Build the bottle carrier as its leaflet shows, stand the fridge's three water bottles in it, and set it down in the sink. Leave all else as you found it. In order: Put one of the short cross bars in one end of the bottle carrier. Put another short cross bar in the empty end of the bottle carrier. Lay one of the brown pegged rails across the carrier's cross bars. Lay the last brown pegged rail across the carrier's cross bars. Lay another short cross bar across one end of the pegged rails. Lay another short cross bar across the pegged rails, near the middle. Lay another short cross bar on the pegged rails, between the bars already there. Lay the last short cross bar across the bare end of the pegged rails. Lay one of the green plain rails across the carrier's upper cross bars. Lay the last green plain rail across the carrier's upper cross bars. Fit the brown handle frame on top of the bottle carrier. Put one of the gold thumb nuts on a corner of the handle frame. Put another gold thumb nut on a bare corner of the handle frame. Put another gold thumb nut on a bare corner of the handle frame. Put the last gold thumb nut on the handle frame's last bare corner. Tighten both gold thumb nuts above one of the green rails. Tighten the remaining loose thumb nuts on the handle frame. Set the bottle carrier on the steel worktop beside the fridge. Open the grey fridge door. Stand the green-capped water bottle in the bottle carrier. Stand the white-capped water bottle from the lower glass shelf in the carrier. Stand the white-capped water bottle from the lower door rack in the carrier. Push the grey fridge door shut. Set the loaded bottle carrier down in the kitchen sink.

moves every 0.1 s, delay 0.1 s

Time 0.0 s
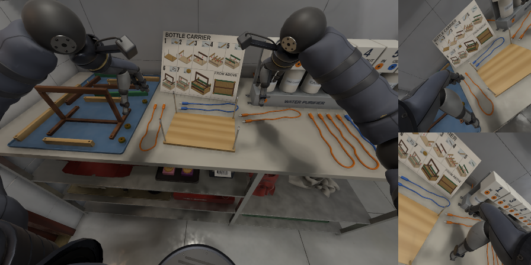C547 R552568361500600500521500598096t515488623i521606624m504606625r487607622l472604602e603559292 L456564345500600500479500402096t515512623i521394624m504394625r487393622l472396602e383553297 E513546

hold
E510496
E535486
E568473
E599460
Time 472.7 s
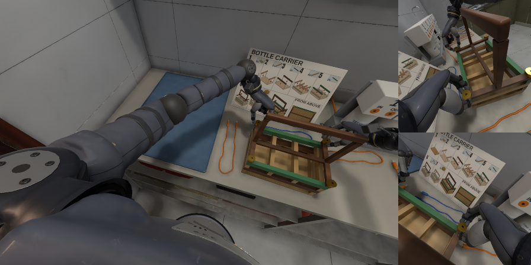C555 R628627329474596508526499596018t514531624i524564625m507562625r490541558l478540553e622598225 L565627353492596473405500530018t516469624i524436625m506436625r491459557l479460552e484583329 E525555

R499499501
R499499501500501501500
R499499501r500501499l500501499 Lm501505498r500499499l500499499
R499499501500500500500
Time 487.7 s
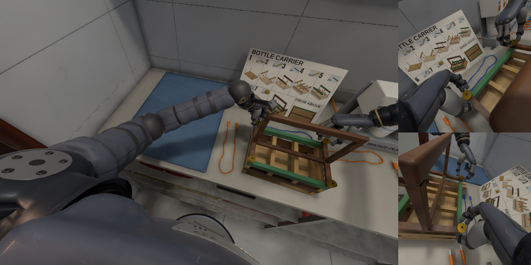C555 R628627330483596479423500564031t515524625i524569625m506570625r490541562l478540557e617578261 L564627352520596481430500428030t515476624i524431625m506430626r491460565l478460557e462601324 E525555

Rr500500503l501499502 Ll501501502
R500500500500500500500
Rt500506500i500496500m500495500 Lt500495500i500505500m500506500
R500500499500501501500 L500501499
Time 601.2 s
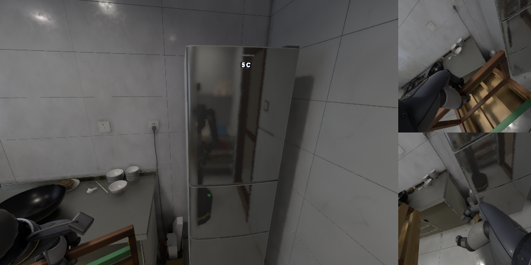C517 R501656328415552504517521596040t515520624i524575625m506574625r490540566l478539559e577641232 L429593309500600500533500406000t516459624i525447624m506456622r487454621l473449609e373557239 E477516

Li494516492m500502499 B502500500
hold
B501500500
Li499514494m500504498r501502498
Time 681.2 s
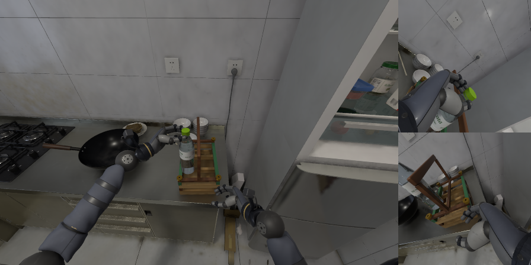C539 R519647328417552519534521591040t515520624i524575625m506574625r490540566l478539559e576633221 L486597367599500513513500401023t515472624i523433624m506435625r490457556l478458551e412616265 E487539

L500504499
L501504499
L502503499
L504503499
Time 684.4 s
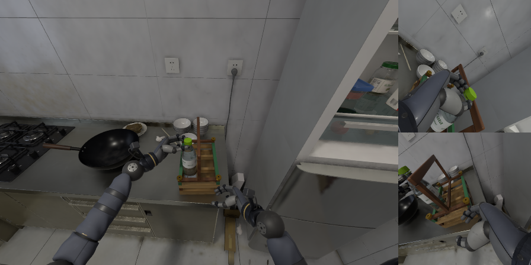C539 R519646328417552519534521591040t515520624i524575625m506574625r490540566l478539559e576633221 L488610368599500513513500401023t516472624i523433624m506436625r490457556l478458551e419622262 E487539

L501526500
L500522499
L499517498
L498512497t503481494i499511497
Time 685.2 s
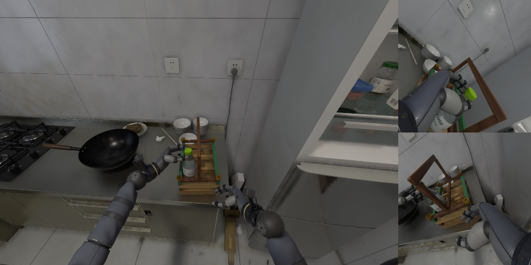C539 R519646328417552519534521591040t515520624i524575625m506574625r490540566l478539559e576633221 L488625367599500513513500401022t516472624i523433624m506436625r490457556l478458551e427627259 E487539

L502502494e499502495
L501501498500500500500e499501498
L500501500
hold
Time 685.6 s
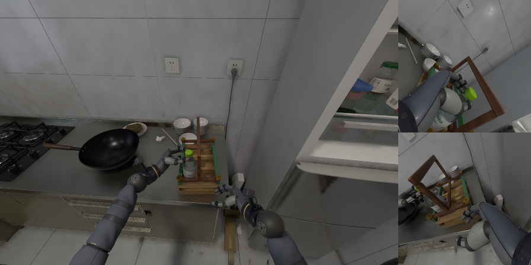C539 R519646329417552519534521592040t515520624i524575625m506574625r490540566l478539559e576633221 L488625365599500513513500401023t516472624i524433624m506436625r490457556l478458551e427628257 E487539

L500499500
hold
hold
hold
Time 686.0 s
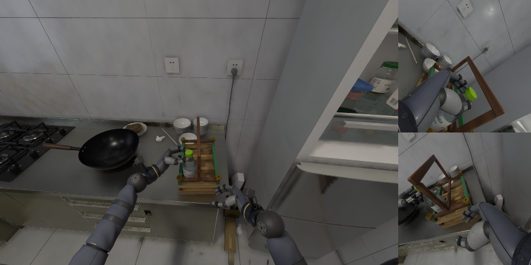C539 R519646329417552519534521592040t515520624i524575625m506574625r490540566l478539559e576633221 L488625365599500513513500401023t515472624i524433624m506436625r490457556l478458551e426628257 E487539

hold
hold
hold
hold
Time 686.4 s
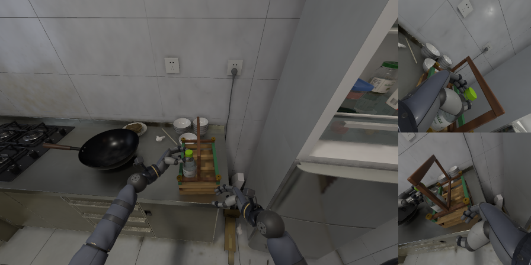C539 R519646328417552519534521592040t515520624i524575625m506574625r490540566l478539559e576633221 L488625365599500513513500401023t515472624i524433624m506436625r490457556l478458551e426628257 E487539

Lt504483495i498510497m499506497
L500500500t502492498i499505499m500503499
Lt500501500i501500500m500500501
Lt500502500i501498500m500498500
Lt500502500i500497500m500497500
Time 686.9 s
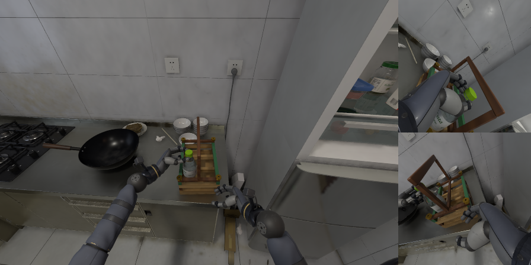C539 R519646328417552519534521592040t515520624i524575625m506574625r490540566l478539559e576633221 L488625365599500513513500401024t515473624i524433625m506435626r490457556l478458551e426627257 E487539

Lt500503500i500496500m500496500
Lt501509500i500491500m500489500r500501502l500501502
Lt501515500i500487501m500485500r500503504l501502503
Lt501515500i500491501r500502506l501502505
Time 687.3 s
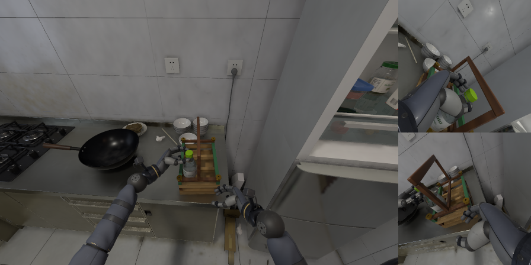C539 R519646328417552519534521592040t515520624i524575625m506574625r490540566l478539559e576633221 L488625365599500513513500401036t515479624i524427625m506429626r490457557l478459551e426628257 E487539

Lt501511499r500500504l500501503
Lt500501500r500500503l500500502
Lt500497501r500500502l500500502
Lt500496501r500500502
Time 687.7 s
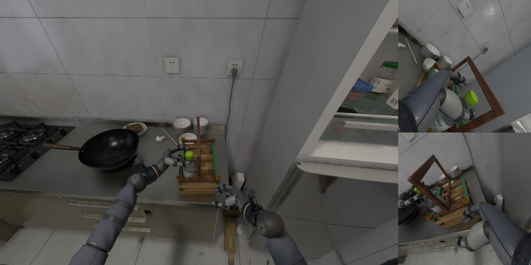C539 R519646328417552519534521592040t515520624i524575625m506574625r490540566l478539559e576633221 L488625365599500513513500401060t515493624i524418626m506417626r490459562l478461556e426627257 E487539

Lr500500502l501500502
Lr500500502
Ll500500502
Ll500500501
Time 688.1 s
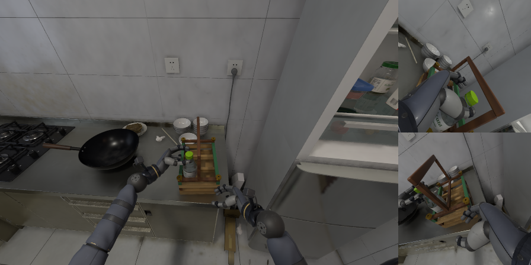C539 R519646328417552519534521592040t515520624i524575625m506574625r490540566l478539559e576633221 L488625365599500513513500401057t515489625i524418626m506417626r490459565l479461558e426627257 E487539

L495500499r500501501
L487500498
L477499497
L470497495
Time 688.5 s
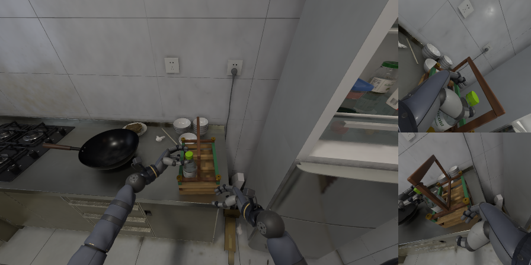C539 R519646328417552519534521592040t515520624i524575625m506574625r490540566l478539559e576633221 L486625365599500513513500401056t515489625i524418626m506417626r490460566l478461559e425627257 E487539

L466501487498497502500
L464507475494492505500
L470510468493490507500
L479510468493491506500e456488466
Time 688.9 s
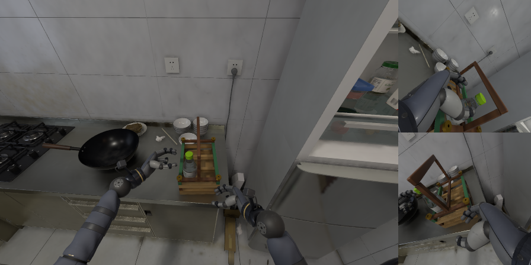C539 R519646328417552519534521591040t515520624i524575625m506574625r490540566l478539559e576633221 L472626359598504518518496402056t515489625i524418626m506417626r490460566l478461559e414627248 E487539

L485511471494491506500e459483473
L487511472494491506500e474490470
L486510470493491506500e502508459
L484512467492490506500e521519451
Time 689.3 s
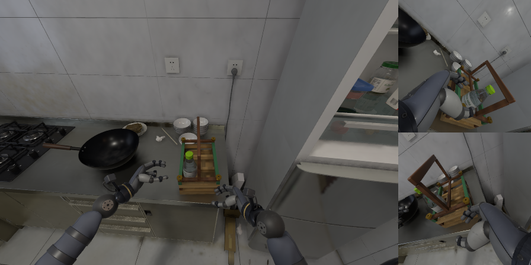C539 R519646328417552519534521592040t515520624i524575625m506574625r490540566l478539559e576633221 L464631347594516530532490406056t515489625i524418626m506417626r490460566l478461559e399622234 E487539

L482515464491488507500
L478517459490486509500
L474520454489484511500
L474521452488484511500
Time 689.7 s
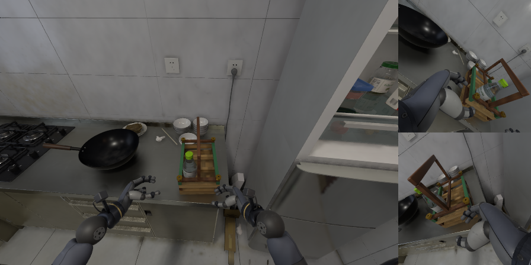C539 R519646329417552519534521592040t515520624i524575625m506574625r490540566l478539559e576633221 L456637332585530543549483415056t515489625i524418626m506417626r490460566l478461559e408629212 E487539

L476519455489485510500
L482515466491489508500
L489510479494493505500
L495506491
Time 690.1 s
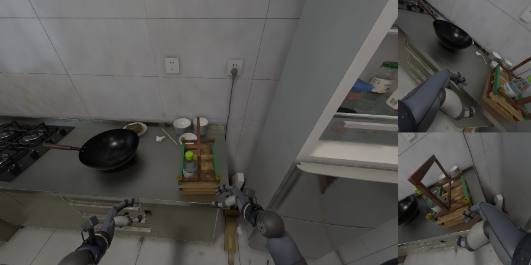C539 R519646329417552519534521592040t515520624i524575625m506574625r490540566l478539559e576633222 L446645314569549553568479430056t515489625i524418626m506417626r490460566l478461559e421629192 E487539

L499503497499499501500
L500501500
hold
hold
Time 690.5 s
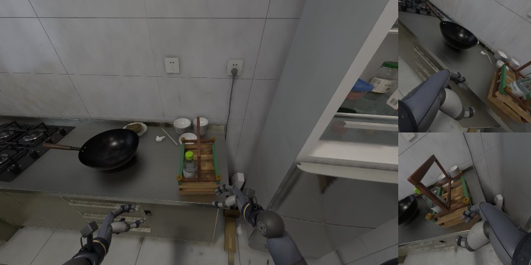C539 R519646328417552519534521592040t515520624i524575625m506574625r490540566l478539559e576633221 L444647311566551554571479433056t515489625i524418626m506417626r490460566l478461559e423629188 E487539

hold
L500501501
L501501501
L501501500
hold
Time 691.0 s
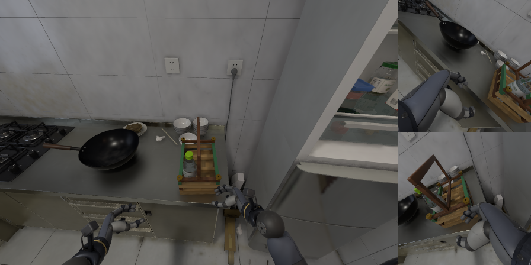C539 R519646328417552519534521592040t515520624i524575625m506574625r490540566l478539559e576633221 L444647312567551554571479432056t515489625i524418626m506417626r490460566l478461559e424629189 E487539

hold
hold
R507494502t500492500i500508500m500508500e515498505
R516487504500499500500
R530477507501498500500
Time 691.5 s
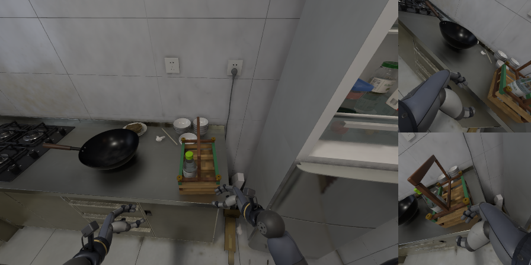C539 R520645329417552519534521592044t515518624i524577625m506576625r490540566l478539559e578632222 L445647311567551554571479432056t515489625i524418626m506417626r490460566l478461559e424629189 E487539

R540469509501497501500
R546463511501496501500
R548461511501496501500
R548460511501498501500
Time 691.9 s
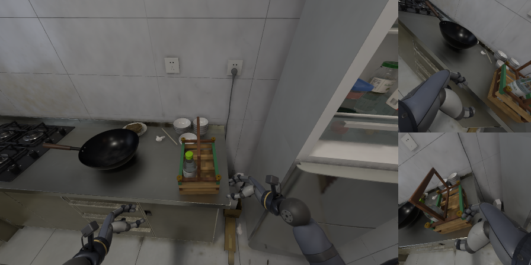C539 R535633332416551517531520593056t515512624i524582625m506582625r490540566l478539559e596627228 L445647311567551554571479432056t515489625i524418626m506417626r490460566l478461559e424629189 E487539

R548460509502500501500
R548460507502502502500
R547459506503504503500
R547459504504506503500
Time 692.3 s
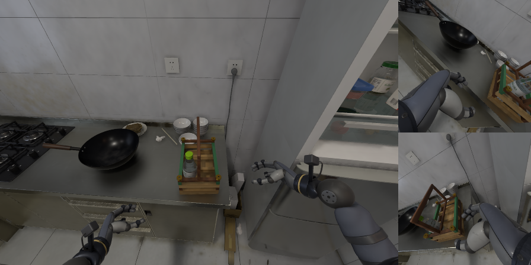C539 R556616336415549517530518594056t515512624i524582625m506582625r490540566l478539559e611616232 L445647311567551554571479432056t515489625i524418626m506417626r490460566l478461559e423629189 E487539

R547459503505508503500
R546459502505509503500
R546458502505510503500
R546458502505510504500
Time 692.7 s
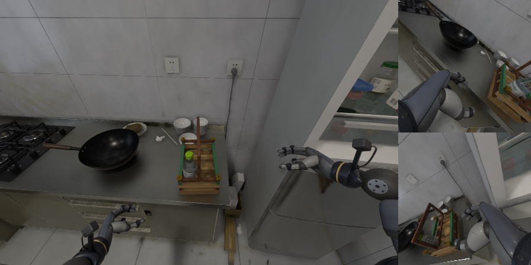C539 R576598338415544530539514591056t515512624i524582625m506582625r490540566l478539559e615612230 L445647311567551554571479432056t515489625i524418626m506417626r490460566l478461559e423629189 E487539

R546458502505510504500
R545458502505510504500
R545457503506510504500
R544457504507510504500
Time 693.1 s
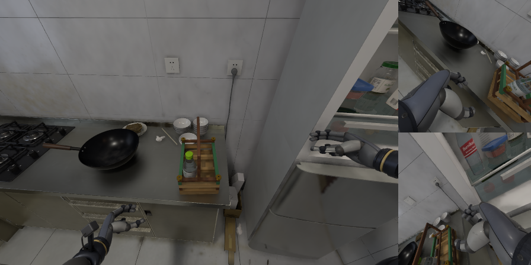C539 R596580340419537545551510585056t515512624i524582625m506582625r490540566l478539559e618609233 L444647311567551554571479432056t515489625i524418626m506417626r490460566l478461559e423629189 E487539

R543456504507511504500
R541455505508512505500
R540454506509512506500
R539454507509512506500
